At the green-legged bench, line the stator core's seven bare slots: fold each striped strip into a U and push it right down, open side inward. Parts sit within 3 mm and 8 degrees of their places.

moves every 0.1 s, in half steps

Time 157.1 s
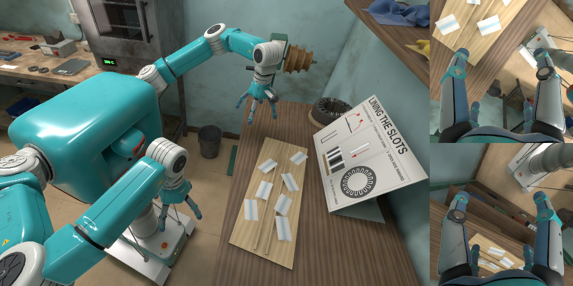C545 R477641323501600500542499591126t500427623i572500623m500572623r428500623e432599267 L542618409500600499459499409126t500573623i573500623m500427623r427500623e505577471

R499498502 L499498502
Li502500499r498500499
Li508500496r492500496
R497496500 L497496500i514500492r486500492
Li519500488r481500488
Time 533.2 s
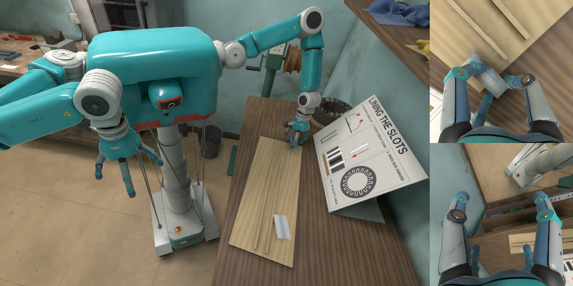C545 R451606329501600500595500531126t500427623i572500623m500572623r428500623e382575324 L600674427494598483406501534022t500514621i541500622m500479623r401500606e589560471

hold
Lm500498500
Lt500502501m500495500
hold
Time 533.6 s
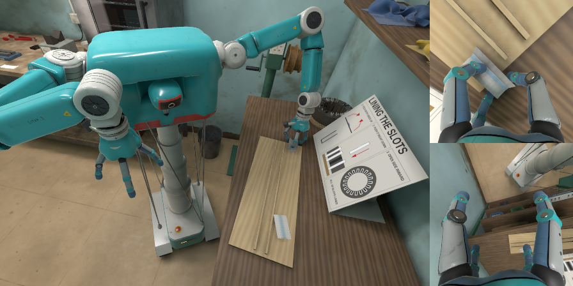C545 R451606329501600500595500531126t500427623i572500623m500572623r428500623e382575324 L600674427494598483406501534030t500522623i541500622m500478623r401500606e589560471

Lm500497500
Lm500499500
Lm500501500
Lm500502500
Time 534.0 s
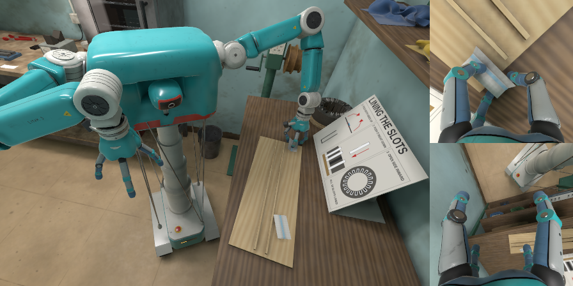C545 R451606329501600500595500531126t500427623i572500623m500572623r428500623e382575324 L600674427494598483406501534032t500522623i541500622m500477623r401500606e589560471

L499500502507500498500
L497496500516500493500
L498492499523500491500m500503500
L498492499526500490500m500503499
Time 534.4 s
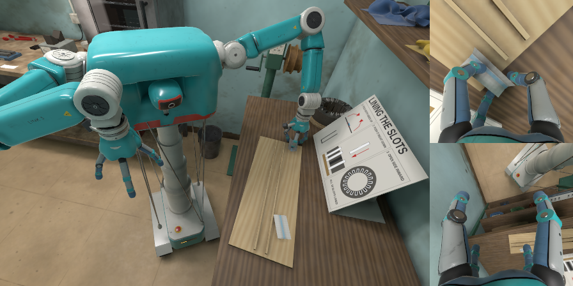C545 R451606329501600500595500531126t500427623i572500623m500572623r428500623e382575324 L600673427499600494406501534030t500522623i541500622m500478624r401500606e590560471

L498490499526502488500m500503499
L498490499526502488500
L498490499523500488500m500501499
L499492502519500487500m500500499
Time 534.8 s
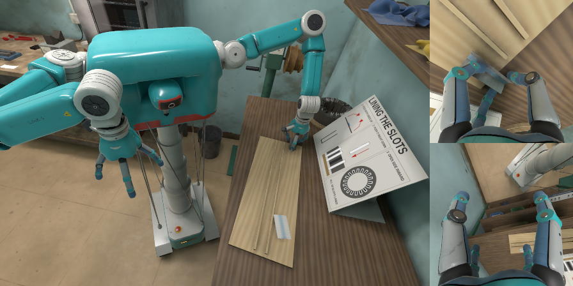C545 R451606329500600500595500531126t500427623i572500623m500572623r428500623e382575324 L600671427507599510406503535029t500522623i542500622m500480623r401500606e591563469

L499494502512500489500m500498499
Lt500499499m500497500
Lm500498501
Lt500498499m500500501
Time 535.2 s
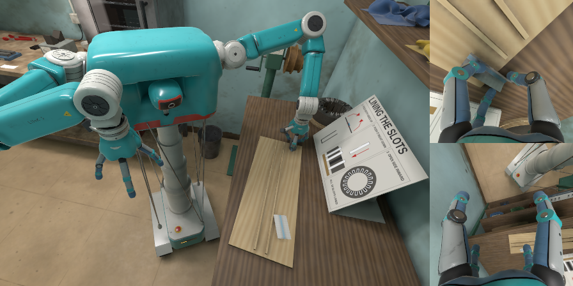C545 R451606329501600500595500531126t500427623i572500623m500572623r428500623e382575324 L600670427510599513406505535031t500521623i542500623m500477623r401500606e592564468

hold
hold
Li500500501m500503499
Lt500500501m500504499
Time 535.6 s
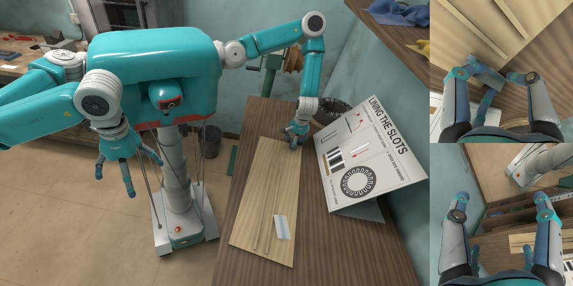C545 R451606329501600500595500531126t500427623i572500623m500572623r428500623e382575324 L600670427510599513406505535030t500521623i542500623m500478623r401500606e592564468

Lt500493501m500505501
Lt500494502m500504501
Lt500494501
Lt500492499m500502500
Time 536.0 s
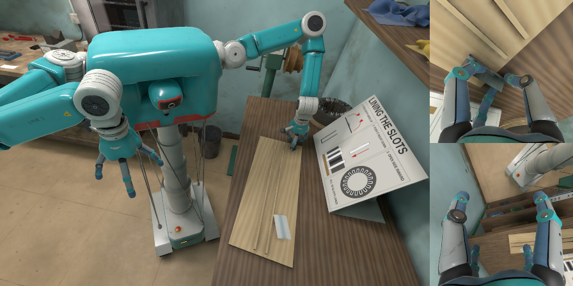C545 R451606329501600500595500531126t500427623i572500623m500572623r428500623e382575324 L600670426510599513406505535022t500516625i542500623m500480624r401500606e592564468

Lt500492497m500501500
Lt500494496m500502500
Lt500500497
hold
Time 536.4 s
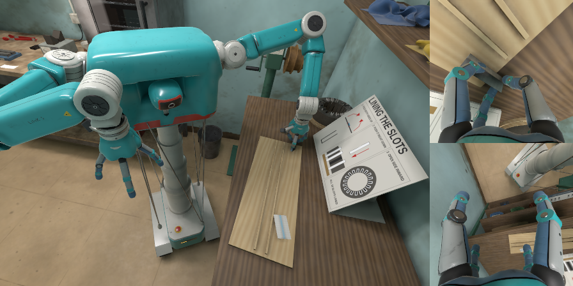C545 R451606329501600500595500531126t500427623i572500623m500572623r428500623e382575324 L600670426510599513406505535018t500512622i542500623m500481625r401500606e592563468

hold
Lt500504502m500502500
Lt500506503
Lt500507503m500503500
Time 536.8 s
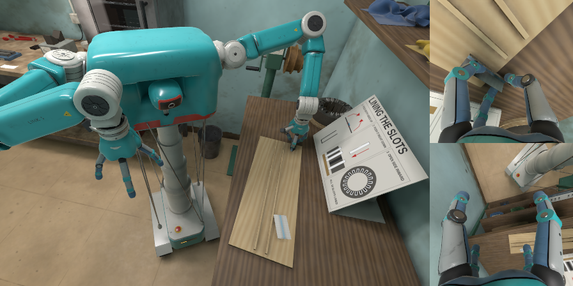C545 R451606329501600500595500531126t500427623i572500623m500572623r428500623e382575324 L600670426510599513406505535022t500517624i542500623m500482625r401500606e592563468

Lt500502501m500503500
Lt500498499m500503500
Lt500496498m500503500
Lm500503500
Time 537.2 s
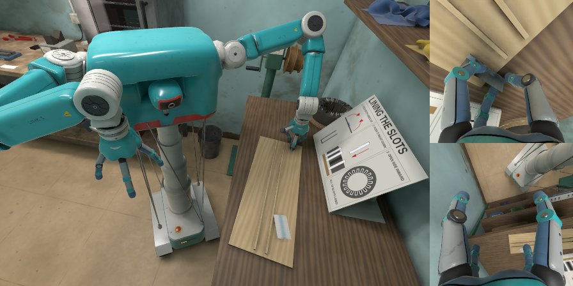C545 R451606329501600500595500531126t500427623i572500623m500572623r428500623e382575324 L600670426510599513406505535020t500517624i542500623m500484626r401500606e592563468

Lm500501499
Lm500495500
Lt500499500m500495500
Lm500495500
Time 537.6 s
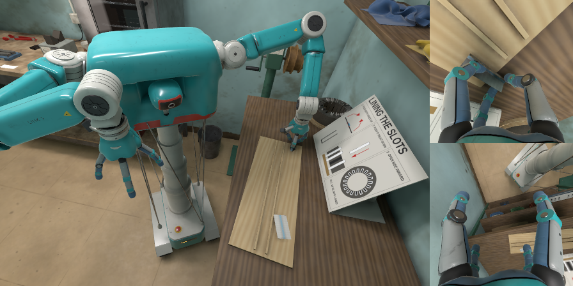C545 R451606329501600500595500531126t500427623i572500623m500572623r428500623e382575324 L600670426510599513406505535022t500516623i542500623m500481626r401500606e592564468

Lm500501498
Lm500505498
Lt500499499m500505498
Lt500498499m500506498
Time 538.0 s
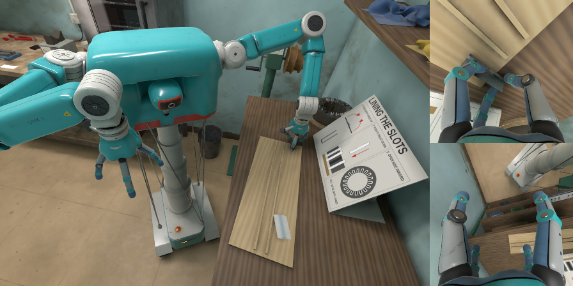C545 R451606329501600500595500531126t500427623i572500623m500572623r428500623e382575324 L600670426510599513406505535019t500515623i542500623m500483624r401500606e592563468

Lm500507497
Lm500508497
Lt500498500m500507497
Lm500505498
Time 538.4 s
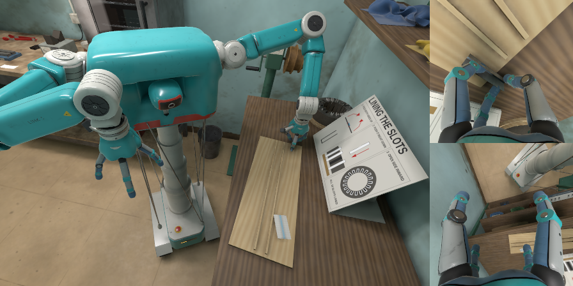C545 R451606329501600500595500531126t500427623i572500623m500572623r428500623e382575324 L600670427510599513406505535013t500514623i542500623m500488622r401500606e592563468

Lt500499500m500502499
Lt500501500m500499500
Lm500497501
L500500503500500500500
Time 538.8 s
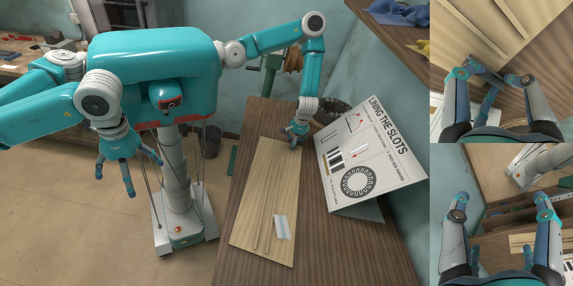C545 R451606329501600500595500531126t500427623i572500623m500572623r428500623e382575324 L600670426510599512407505535017t500515623i542500623m500485623r401500606e592563468

L500500503497500500500
L502500504494500501500
L502498504493500502500
L500496500492500504500m500501500
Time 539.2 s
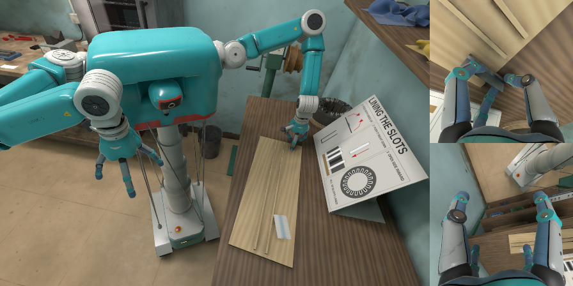C545 R451606329500600500595500531126t500427623i572500623m500572623r428500623e382575324 L600671427509599509406505535017t500515623i542500623m500485623r401500606e591562469

L498496496489500504500
L495496488489500504500t500499499m500502499
L491496480492500504500
L490498474493500502500t500498499m500503499
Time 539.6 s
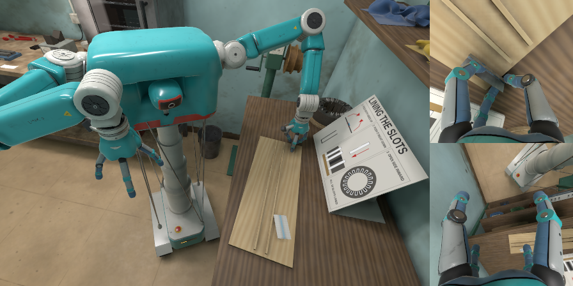C545 R451606329500600500595500531126t500427623i572500623m500572623r428500623e382575324 L599670423506600501406505535016t500515623i542500623m500485623r401500606e591561470

L490498474
L491498482t500499500m500502499
L495498493t500500501m500501500
Lm500499500
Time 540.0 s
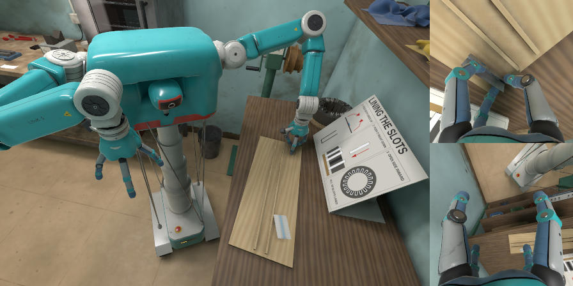C545 R451606329500600500595500531126t500427623i572500623m500572623r428500623e382575324 L597670420506600500406505535015t500515623i542500623m500486623r401500606e591563468

Lt500500501m500498500
Lm500498500
Lm500498500
Lt500500498m500499500
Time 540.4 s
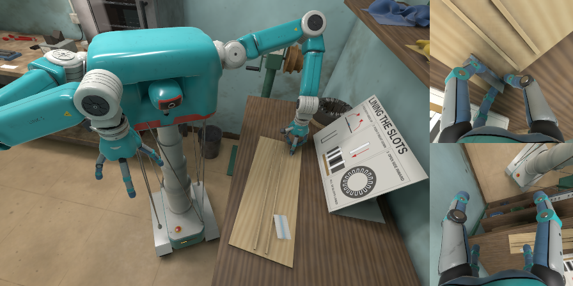C545 R451606329500600500595500531126t500427623i572500623m500572623r428500623e382575324 L597670420506600500406505535018t500515624i542500623m500483623r401500606e591563468

Lt500500499m500501500
Li511500500
hold
Li511500500
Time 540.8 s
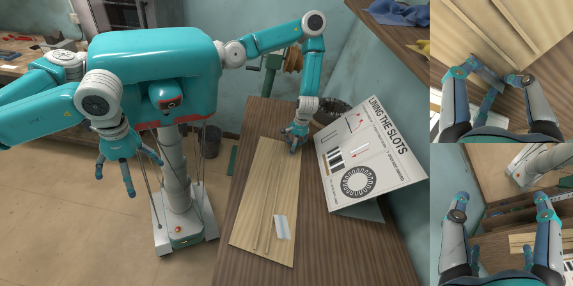C545 R451606329500600500595500531126t500427623i572500623m500572623r428500623e382575324 L597670420506600500406505535018t500516623i551500624m500484623r401500606e591563468

Lt500499500i511500499
Li511500498m500502500
Lt500498499i511500498m500503499
Li511500497m500504499
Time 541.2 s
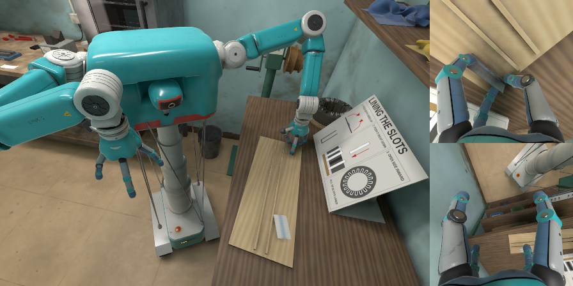C545 R451606329500600500595500531126t500427623i572500623m500572623r428500623e382575324 L597670420506600500406505535017t500515623i562500622m500485623r401500606e591563468

Li511500497m500504499
Li511500496
Li511500496m500501500
Lt500501500i510500495m500498500
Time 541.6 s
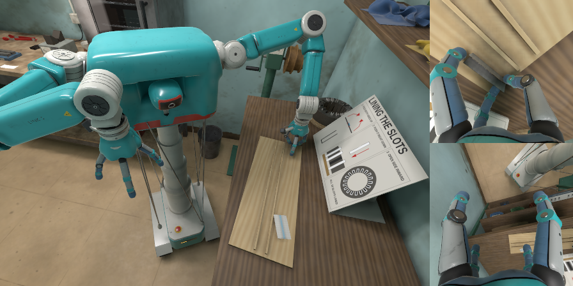C545 R451606329500600500595500531126t500427623i572500623m500572623r428500623e382575324 L597670420506600500406505535013t500514623i576500618m500487623r401500606e591563468

Lt500502501i509500496m500496500
Lt500503501i507500497m500495500
Lt500501500i505500498m500498500
Lt500499500i504500498m500501500
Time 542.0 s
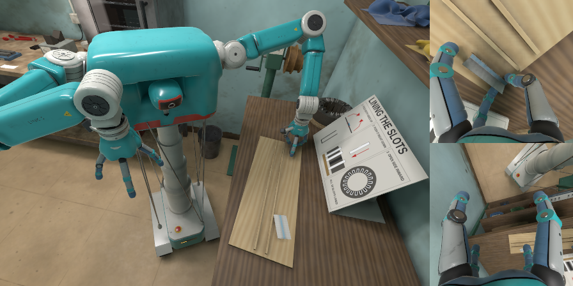C545 R451606329500600500595500531126t500427623i572500623m500572623r428500623e382575324 L597670420506600500406505535020t500517623i585500614m500483623r401500606e591563468

Li504500498
Li504500498
Lt500498499
Lt500498499i503500498m500502500
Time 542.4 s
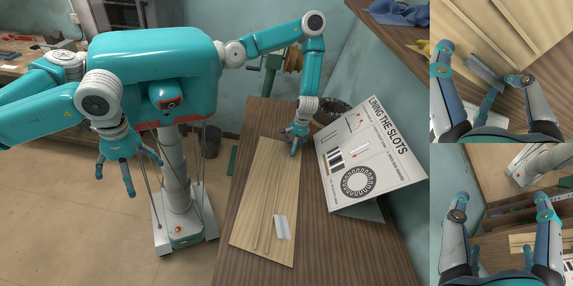C545 R451606329500600500595500531126t500427623i572500623m500572623r428500623e382575324 L597670420506600500406505535018t500515623i588500612m500484623r401500606e591563468

Lt500497499i503500498m500503500
Lt500498499
Li503500498
Lt500501500i503500498
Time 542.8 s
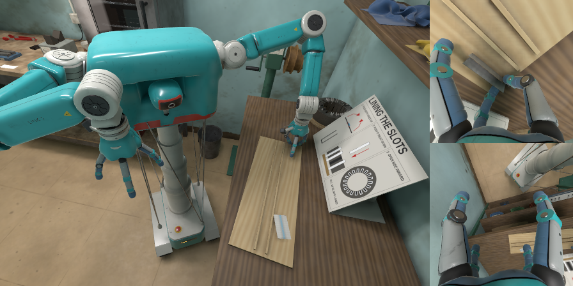C545 R451606329500600500595500531126t500427623i572500623m500572623r428500623e382575324 L597670420506600500406505535014t500513622i590500612m500486623r401500606e591563468

Lt500502501m500501499
Lt500503501i503500498m500500499
Lt500503501i503500498m500499499
Lt500501500i503500498m500499500
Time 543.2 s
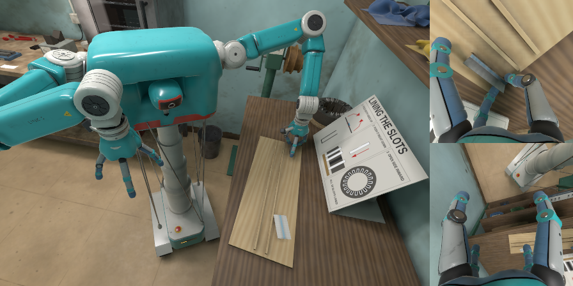C545 R451606329500600500595500531126t500427623i572500623m500572623r428500623e382575324 L597670420506600500406505535018t500517624i592500611m500486622r401500606e591563468

Lt500499500i503500498
Li503500498
Li503500498
Lt500497499i503500498
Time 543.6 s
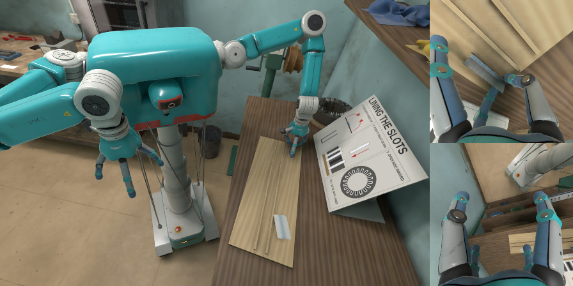C545 R451606329500600500595500531126t500427623i572500623m500572623r428500623e382575324 L597670420506600500406505535018t500516624i595500608m500485623r401500606e591563468

Lt500496499i503500498m500500501
Lt500490498i502500498m500505500
Lm500505500
Lt500492499
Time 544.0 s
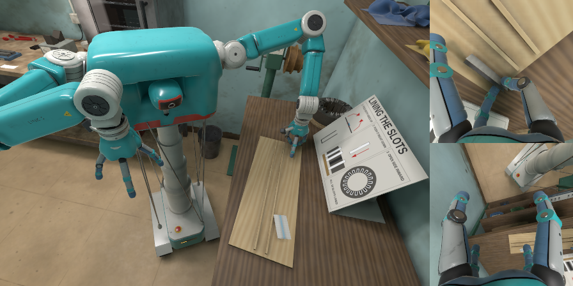C545 R451606329500600500595500531126t500427623i572500623m500572623r428500623e382575324 L597670420506600500406505535006t500507622i596500608m500488624r401500606e591563468

Lt500497500m500505500
Lt500503501m500505500
Lt500509502
Lt500507500m500506498
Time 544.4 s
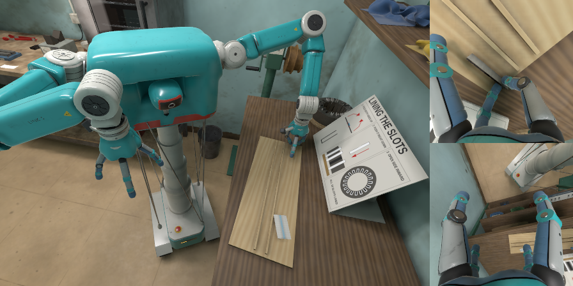C545 R451606329500600500595500531126t500427623i572500623m500572623r428500623e382575324 L597670420506600500406505535007t500512624i596500608m500492624r401500606e591563468

Lt500506499
Lt500501499m500503497
Lt500499500m500499499
Lt500495500m500495500
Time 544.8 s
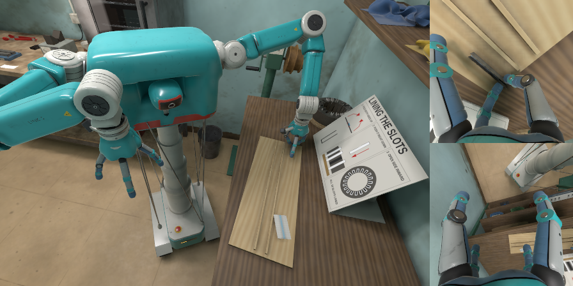C545 R451606329500600500595500531126t500427623i572500623m500572623r428500623e382575324 L597670420506600500406505535007t500515623i596500608m500495622r401500606e591563468

Lt500494500m500494501
Lt500494500m500494502
Lt500494500m500497502
Lt500497500m500501501
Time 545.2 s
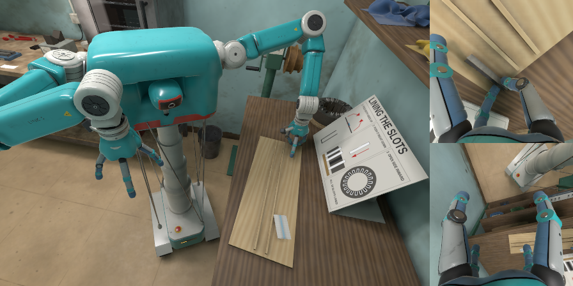C545 R451606329500600500595500531126t500427623i572500623m500572623r428500623e382575324 L597670420506600500406505535007t500507623i596500608m500487624r401500606e591563468

Lt500501500m500504500
Lt500506499m500507498
Lt500506499m500508497
Lt500506499m500508496
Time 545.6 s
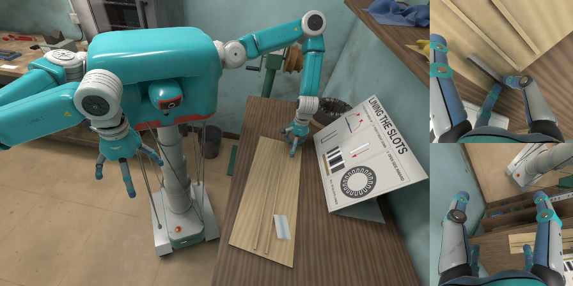C545 R451606329500600500595500531126t500427623i572500623m500572623r428500623e382575324 L597670420506600500406505535006t500512623i596500608m500492623r401500606e591563468

Lt500506499
Lt500503500m500503498
L500496500499500502500t500497500m500498500
L502490501496500505500t500495502m500494502
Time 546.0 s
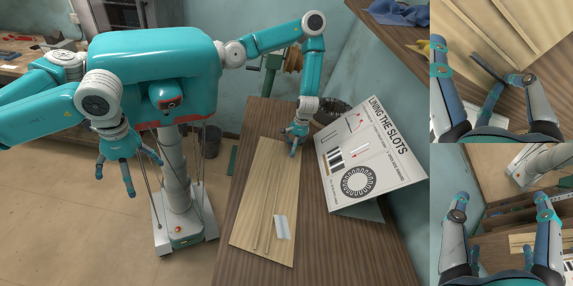C545 R451606329500600500595500531126t500427623i572500623m500572623r428500623e382575324 L597670420505600500406505535007t500516623i596500608m500496621r401500606e591563469

L502478504493500505500t500495502m500493503
L505462509493500505500t500495501m500492503
L511448515495500506500m500498501
L521440522496500507500t500499499m500502500
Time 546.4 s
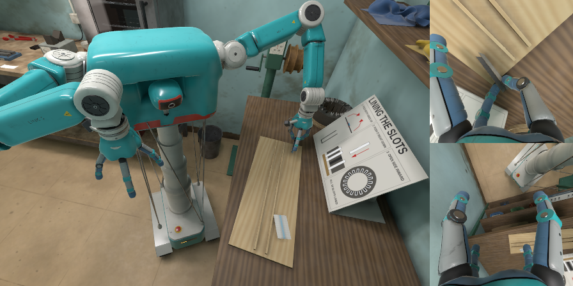C545 R451606329500600500595500531126t500427623i572500623m500572623r428500623e382575324 L599663422501600495406503535009t500511625i596500608m500488624r401500606e588556472

L527440530498500506500t500501499m500504499e470458533
L532450537t500504499m500507498
L531462538499500502500t500505499m500508497
L518478525t500504498m500507496
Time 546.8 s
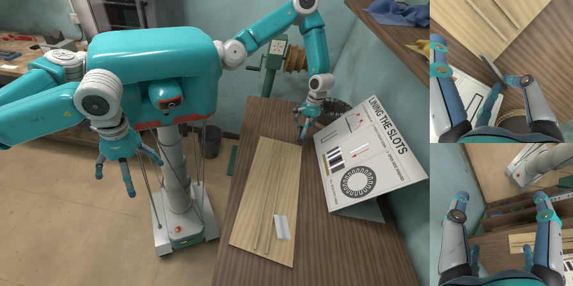C545 R451606329500600500595500531126t500427623i572500623m500572623r428500623e382575324 L605652429498600494406500535007t500515623i596500608m500495623r401500606e582548478

L506492508t500500498m500504497
L502498501t500496498m500499499
Lt500492500m500494502
Lt500495502m500492503
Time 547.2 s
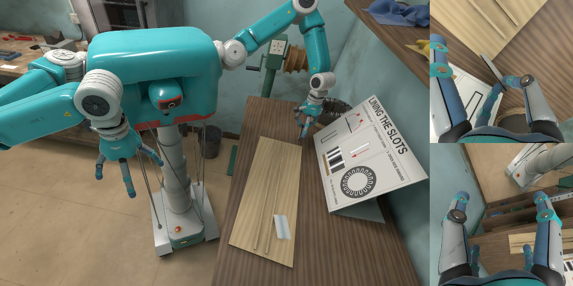C545 R451606329500600500595500531126t500427623i572500623m500572623r428500623e382575324 L606652430498600494406500535005t500511622i596500608m500493622r401500606e581548478

Lt500495501m500490504
Lt500496501
Lt500501500m500500501
Lt500503500m500505499
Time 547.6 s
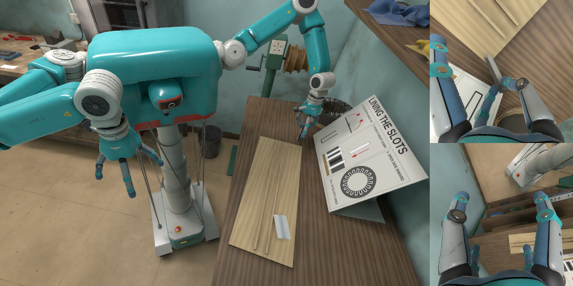C545 R451606329500600500595500531126t500427623i572500623m500572623r428500623e382575324 L606652430498600494406500535010t500508624i596500608m500485625r401500606e582548478

Lm500506498
hold
Lt500501499m500506497
Lm500507497
